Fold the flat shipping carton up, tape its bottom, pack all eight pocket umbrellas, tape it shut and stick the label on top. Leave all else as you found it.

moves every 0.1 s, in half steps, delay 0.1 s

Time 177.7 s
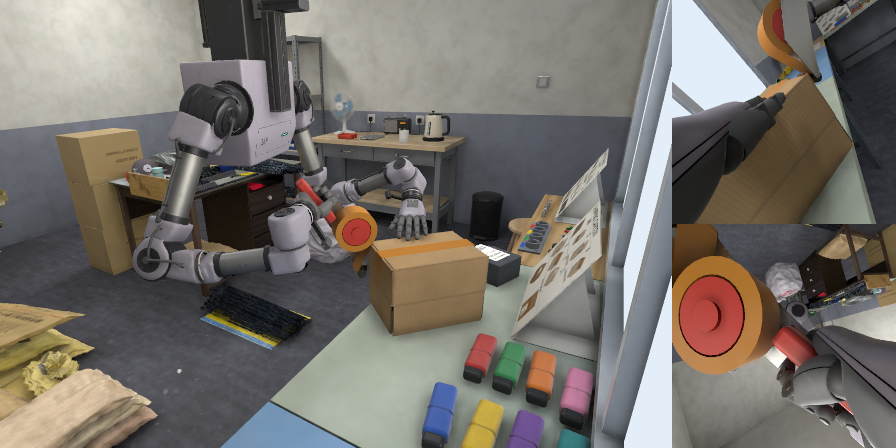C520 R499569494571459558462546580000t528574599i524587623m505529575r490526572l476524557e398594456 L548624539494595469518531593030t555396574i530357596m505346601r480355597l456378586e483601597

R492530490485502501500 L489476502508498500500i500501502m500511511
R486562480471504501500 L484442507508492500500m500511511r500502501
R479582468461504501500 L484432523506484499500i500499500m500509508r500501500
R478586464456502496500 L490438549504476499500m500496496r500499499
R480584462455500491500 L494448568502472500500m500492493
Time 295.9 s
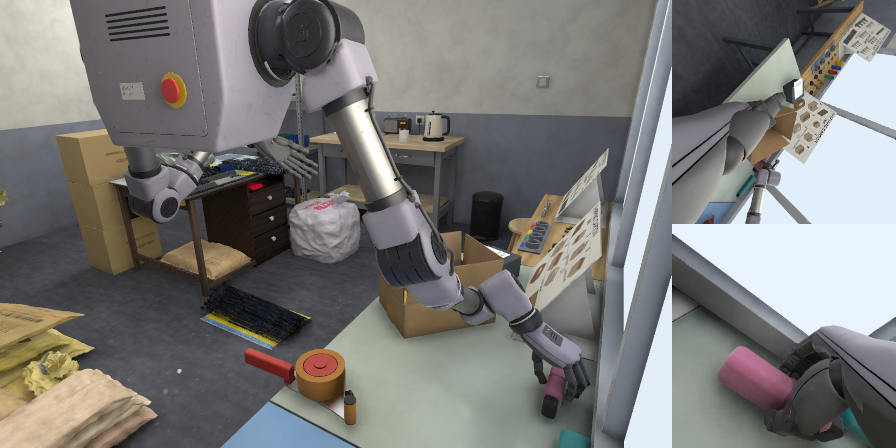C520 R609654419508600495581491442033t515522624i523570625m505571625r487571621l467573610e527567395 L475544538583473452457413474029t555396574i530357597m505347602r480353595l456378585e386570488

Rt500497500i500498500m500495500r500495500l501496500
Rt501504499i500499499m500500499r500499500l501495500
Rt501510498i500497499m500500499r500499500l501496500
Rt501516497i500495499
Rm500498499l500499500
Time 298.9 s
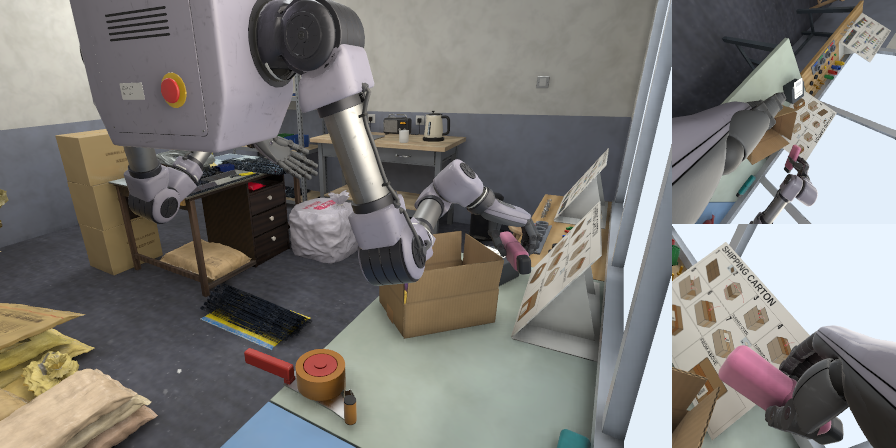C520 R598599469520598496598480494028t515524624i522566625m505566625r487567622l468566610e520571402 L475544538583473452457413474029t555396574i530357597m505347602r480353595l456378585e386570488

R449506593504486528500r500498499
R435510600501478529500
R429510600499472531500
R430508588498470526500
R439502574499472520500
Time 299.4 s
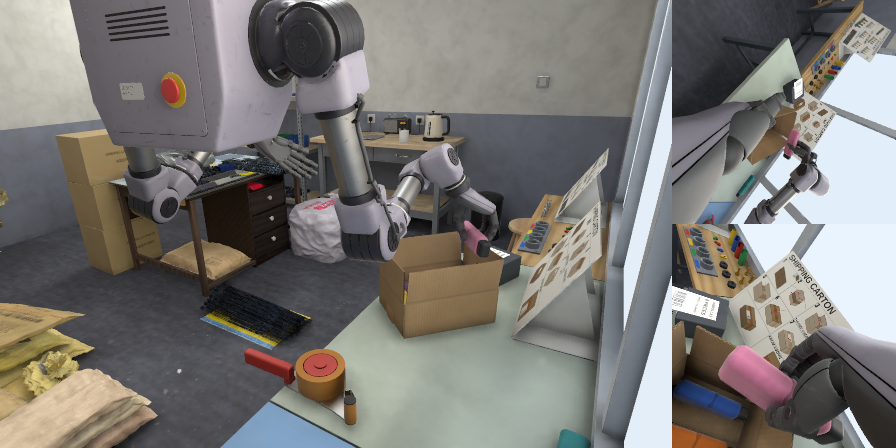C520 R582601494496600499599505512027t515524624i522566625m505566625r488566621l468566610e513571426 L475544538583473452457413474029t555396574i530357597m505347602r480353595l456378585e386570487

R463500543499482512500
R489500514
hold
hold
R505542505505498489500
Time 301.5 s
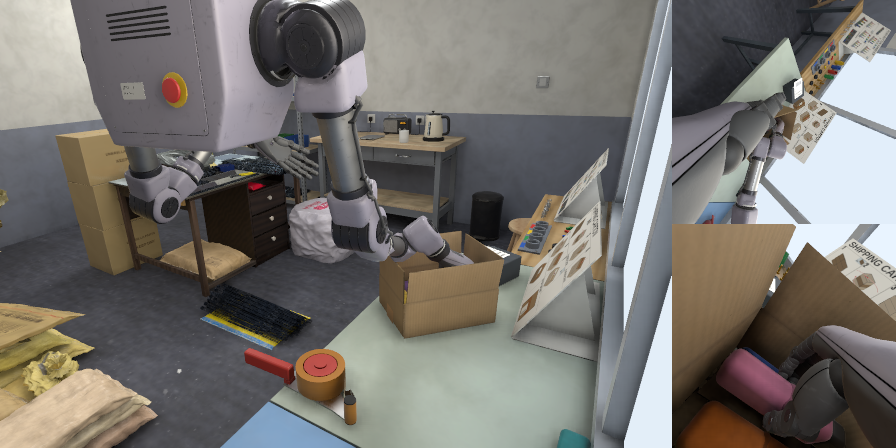C520 R579645505507600503596492526029t515517625i522561622m505561623r488565621l468565609e508570434 L475544538583473452457413474029t555396574i530357597m505347602r480353595l456378585e386570487

Ri500503501m500504501r500502500l500502500
Rt500502500i500504502l500502500
Rt501500500i501507503m500508503r500505501l499504500
Rt501498499i501514504m500515504r499509501l498508500
Rt501500499i502519505m500518505r499511501l498510500
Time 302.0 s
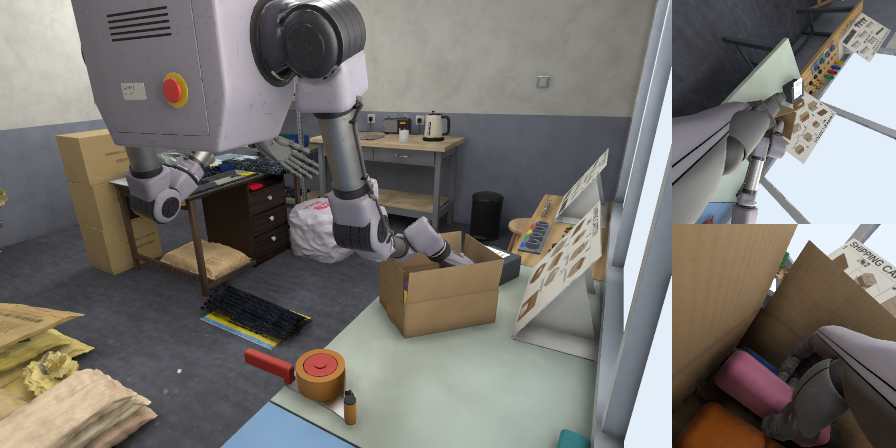C520 R580646505507600503596492526031t514514625i522560620m505560621r488565620l468568609e509570435 L475544538583473452457413474029t555396574i530357597m505347602r480353595l456378585e386570488

Rt500501499i502521505m500522505r499513501
Rt500503500i502523505m500521505r499512501
Rt500503500i502525505m500521505r499506500
Ri502527505m500519505r500498500
Rt500502500i503529504m500517504
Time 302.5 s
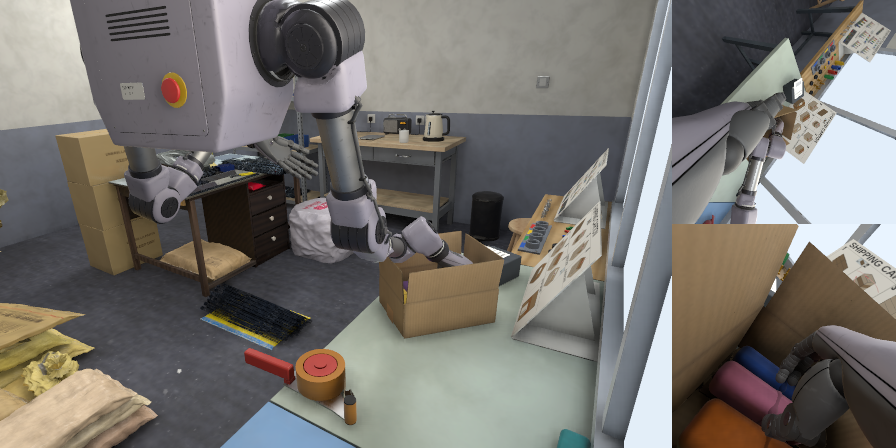C520 R579645505508600503596492526039t515515624i522565622m505574622r486582622l466577609e508570434 L475544538583473452457413474029t555396574i530357597m505347602r480353595l456378585e386570488

R492530492i503529503m500515504r500496500
R494518490i503529502m500512504r500498500
R494498490
R496466491i500505500m500503503
R499432494i499485500m500498501
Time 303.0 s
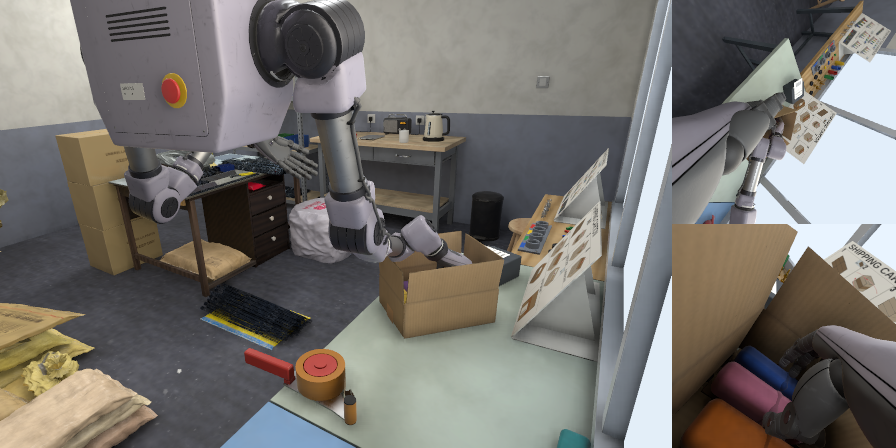C520 R578644505507600502596492527060t515517624i525595626m505589627r487577622l466577609e507571433 L475544538583473452457413474029t555396574i530357597m505347602r480353595l456378585e386570488

R502410500i498482500m500488498
R500404502i499487499m500488497
R494402499m500491497
R492404498i500498500m500496499
R488404497
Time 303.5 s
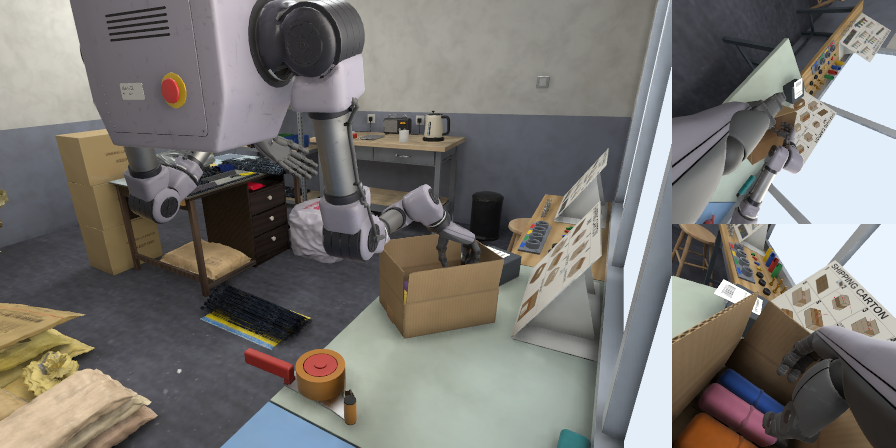C520 R577622504505600502596494527045t515517624i523577625m505578625r487577622l466577609e504572429 L475544538583474452457413474029t555396574i530357597m505347602r480353595l456378585e386570488

R488410491500502500500
R499446459502508499500
R514482421505514495500
R522498390508520492500
R524500374512524493500
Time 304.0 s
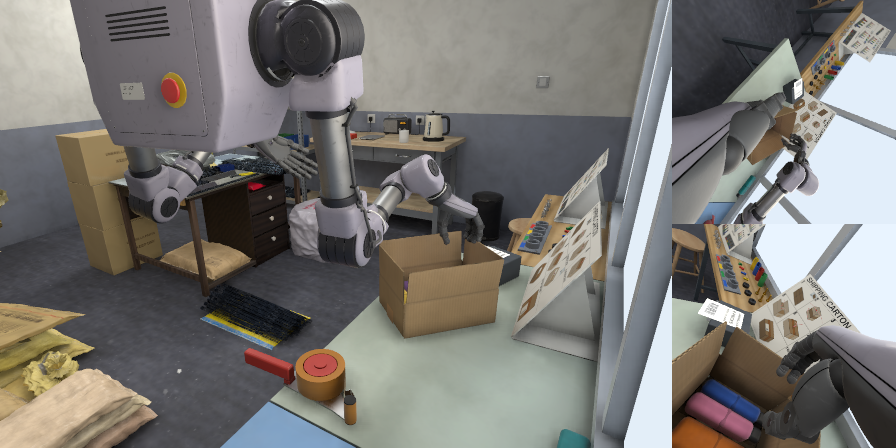C520 R577604496507600504597492521044t515517624i523576625m505577625r487577622l466577609e502574423 L475544538583474452457413474029t555396574i530357597m505347602r480353595l456378585e386570488

R520506371512526495500
R516514370511528496500
R513524376509530498500
R512534378505532497500
R514544378502532499500
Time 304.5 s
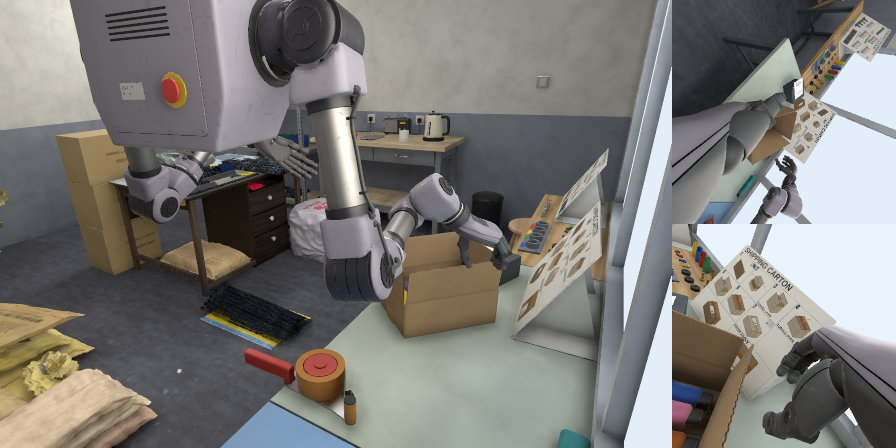C520 R581607462514598512599487496044t515517624i523576625m505577625r487577622l466577609e507571388 L475544538583474452457413474029t555396574i530357597m505347602r480353595l456378585e386570488

R513548382500532498500
R512548380497532497500
R512546380493530496500
R511544375491528494500
R509538375489526493500
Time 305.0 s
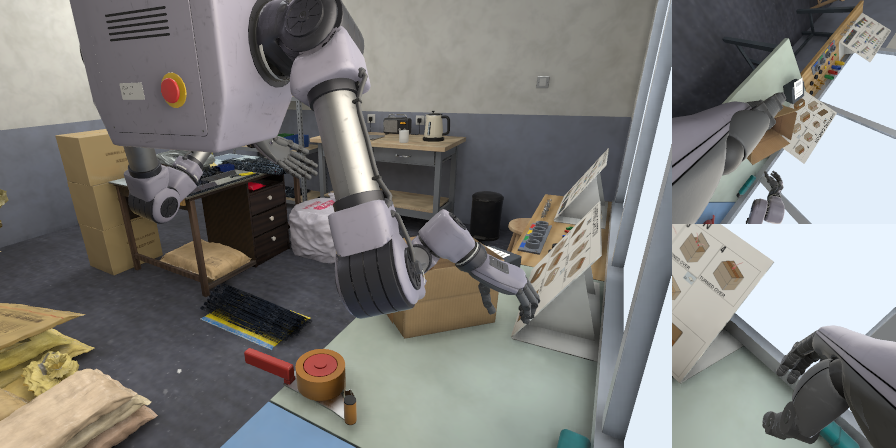C520 R585617433519598507594484470044t515517624i523576625m505577625r487577622l466577609e512560365 L475544538583474452457413474029t555396574i530357597m505347602r480353595l456378585e386570488

R505530374488524491500
R506524372486522490500
R503514373484520490500
R498508376484516490500
R496502388484512490500
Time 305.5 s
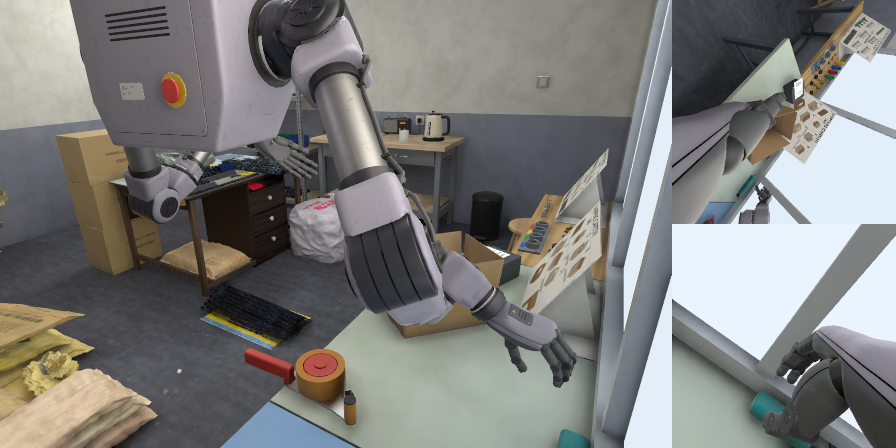C520 R587626398526596492584474452044t515517624i523576625m505577625r487577622l466577609e514549351 L475544538583474452457413474029t555396574i530357597m505347602r480353595l456378585e386570488

R495498406486510490500
R497496450
R498498483496502499500
R500500500
hold
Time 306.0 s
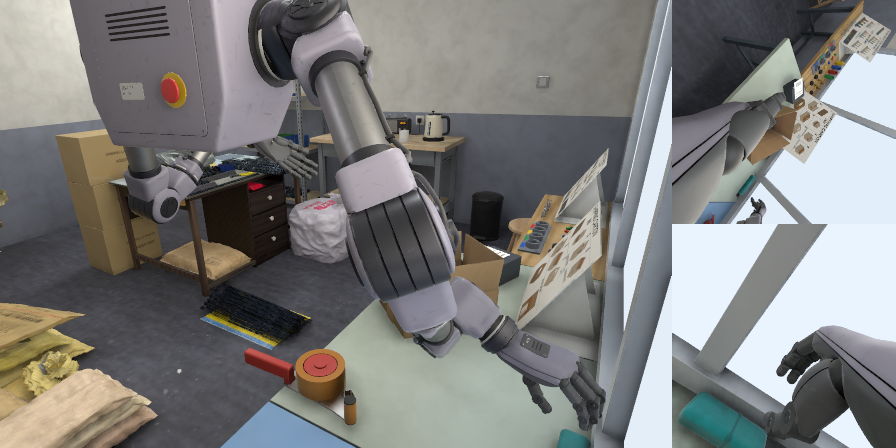C520 R586626375531593479577462449044t515517624i523576625m505577625r487577622l466577609e515541344 L475544538583474452457413474029t555396574i530357597m505347602r480353595l456378585e386570488

hold
hold
R519532496494504490500t500496500i500503500m500503500r500503500l499503500
R539562491488506481500
R536580494488506481500
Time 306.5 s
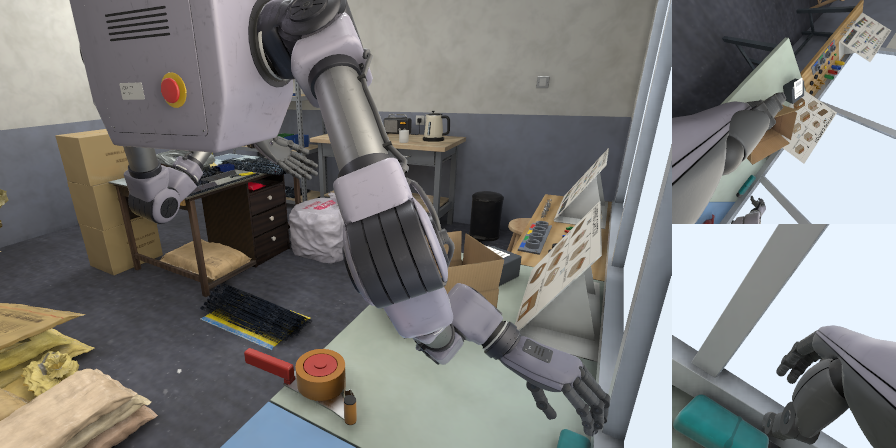C520 R589630374535591476574458448047t515516624i523578625m505578625r486578622l465579609e514545347 L475544538583473452457413474029t555396574i530357597m505347602r480353595l456378585e386570488

R526580494491504486500
R514570495
R502552499499500498500
R490526506
R481512512
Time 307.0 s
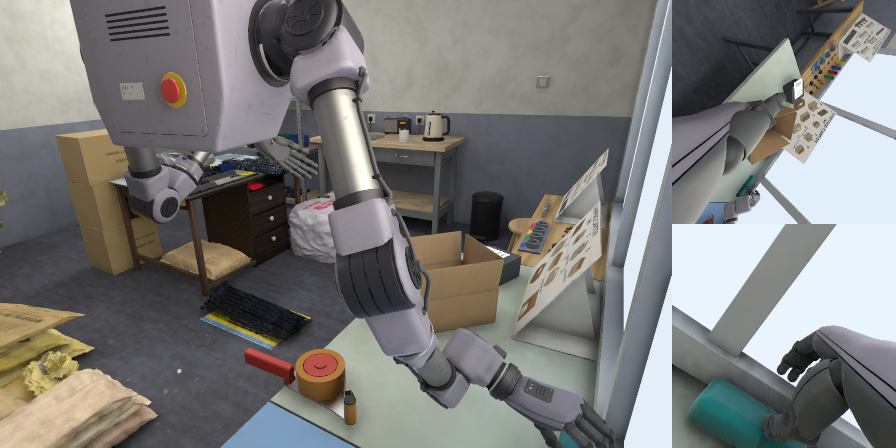C520 R594646373542586470569448450047t515517624i523579625m505579625r486580622l465580609e511561365 L475544538583473452457413474029t555396574i530357597m505347602r480353595l456378585e386570488

R476510515
R473512518t499492501
R475516519t499488501
R475520517t499485502
R481524512504500507500t499482502
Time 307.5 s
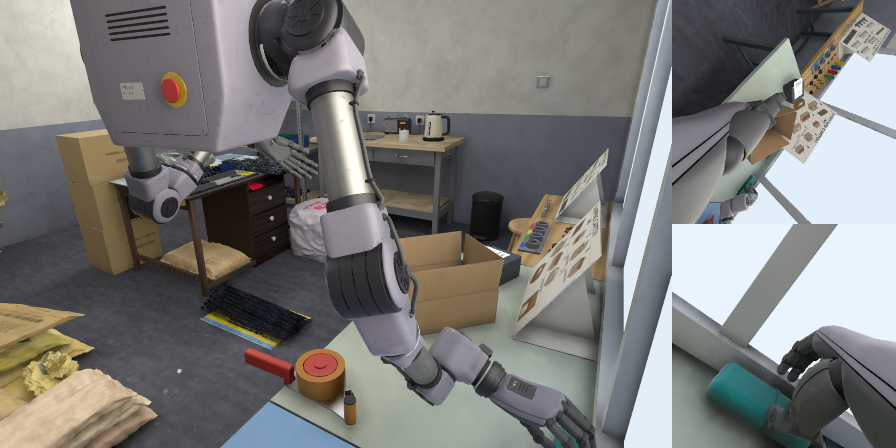C520 R589648377542586470569448450040t515525623i523579625m505579625r486580622l465580609e508562367 L475544538583473452457413474029t555396574i530357597m505347602r480353595l456378585e386570488

R488526505509502514500t500481502
R498512500512502519500t500498500
R500504500517500525500t501505500
R498504500520498527500t501507500
R500506502520500527500
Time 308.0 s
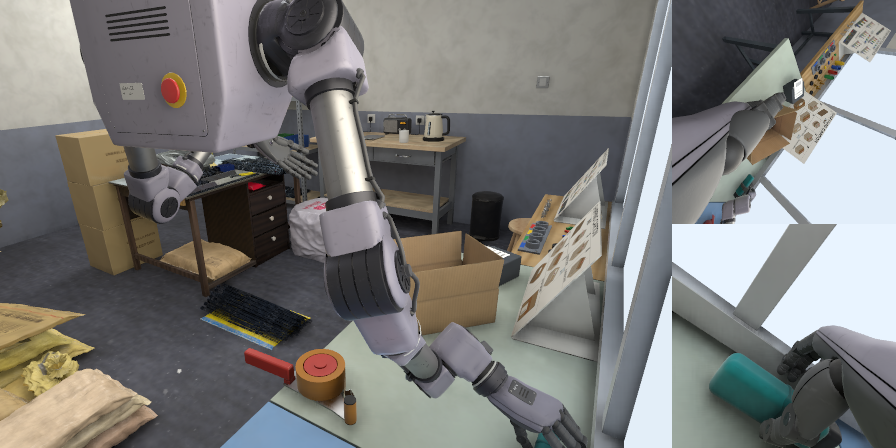C520 R586652379527594480576466444054t515510625i523579625m505580625r486580622l465580609e508561365 L475544538583474452457413474029t555396574i530357597m505347602r480353595l456378585e386570488

R500506502520500527500
R500506502520500527500
R498502500512500517500
R500500500
hold
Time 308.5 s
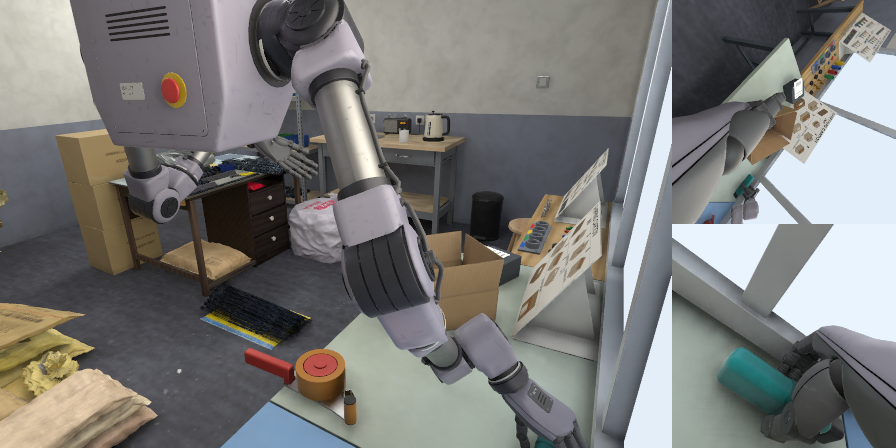C520 R585654379508600495580491441051t515513625i523579625m505580625r486580622l465580609e513555357 L475544538583473452457413474029t555396574i530357597m505347602r480353595l456378585e386570488

hold
Rt500501500i500498500m500498500r500498500l500499500
Rt500505500i500495500m500495500r500495500l501495500
Rt500508500i499492500m500492500r501492500l502492500
Rt500511500i499490500m500490500r501490500l502490500
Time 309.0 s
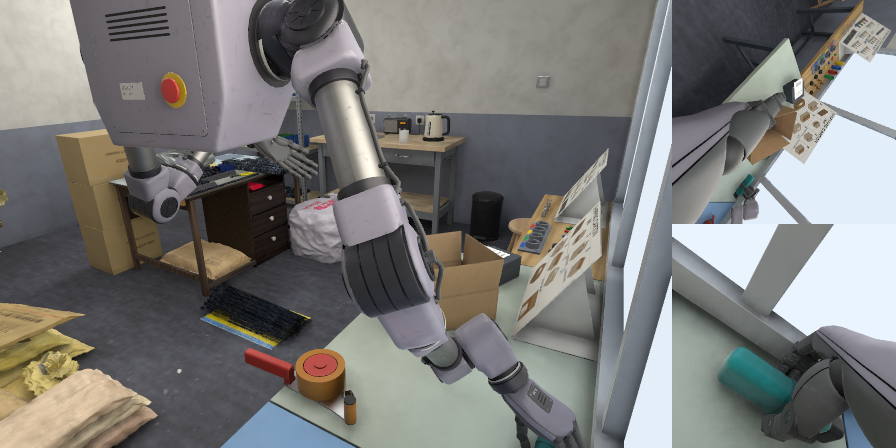C520 R585654379507600495580491441048t515515625i523577625m505578625r486578622l465579609e513555357 L475544538583474452457413474029t555396574i530357597m505347602r480353595l456378585e386570488

Rt500511500i499489500m500489500r501489500l502490500
Rt500511500i499494500m500493500r500495500
Rt500501500i500499500m500499500r500498500l501495500
Rt500507498i500498499m500500499r500499499l500499500
Rt501512496i500495498m500499498r500498499
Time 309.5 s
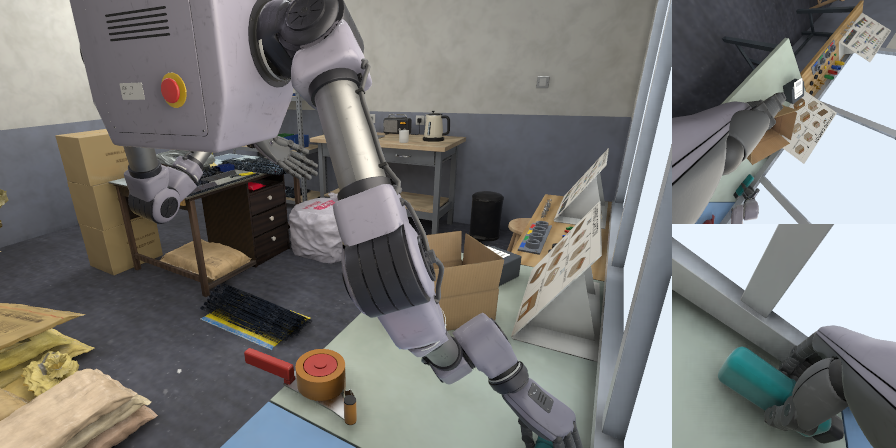C520 R585654379507600495580491441030t515523626i522567626m505567626r487567622l468567610e513554357 L475544538583473452457413474029t555396574i530357597m505347602r480353595l456378585e386570488

Rt501516496i499493498m500497499l500499500
Rt501514496r500499500
Ri499492498m500496499
hold
Rr500498499
R500500500
hold
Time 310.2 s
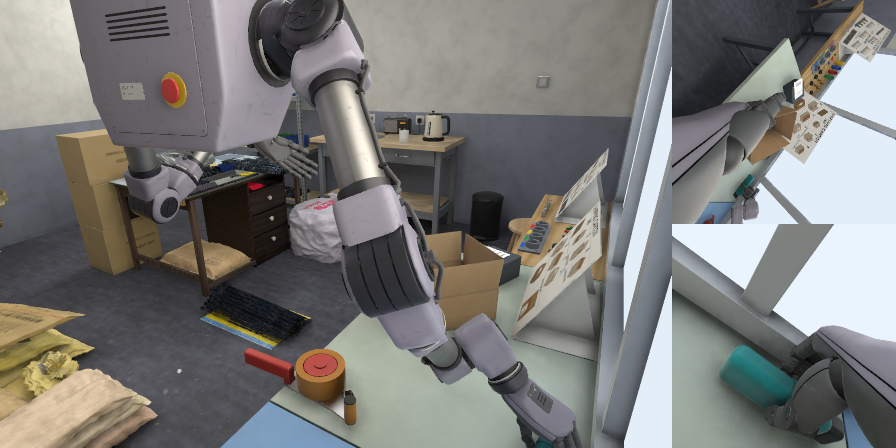C520 R585654379507600495580491441028t516524624i522567625m505567625r487567621l468567610e513555357 L475544538583474452457413474029t555396574i530357597m505347602r480353595l456378585e386570488

R500502500
hold
R500498500
R500482500r500499500l499499500
R500464500t500514497l499498500
R502442499
R503430505498500500500
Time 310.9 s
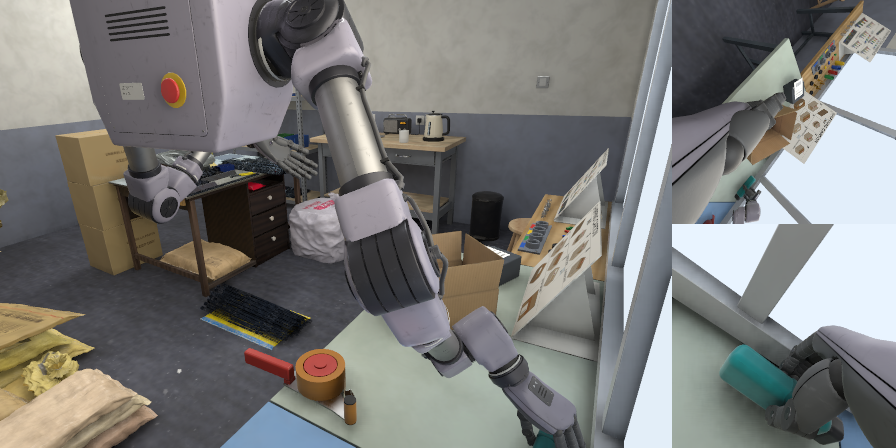C520 R584649379507600495580491441028t516524624i522567625m505567625r487567621l468567610e514552355 L475544538583474452457413474029t555396574i530357597m505347602r480353595l456378585e386570488

R506434534494496499500
R511446568488490497500l499498499
R510446599487486495500l499498499
R504442612489486493500l499499500
R498440615493484494500l498500500
